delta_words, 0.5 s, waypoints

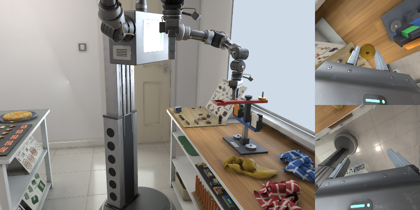R 51 71 973, 0 100 0, -3 0 -100, 110. L 506 398 1662, 0 100 0, -57 0 -82, 42. Base. Camera 629, 0 26 97, 100 0 0

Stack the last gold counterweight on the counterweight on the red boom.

R right 0 L right 57 up 106 near 164 ccw 26 close 10 B500500500
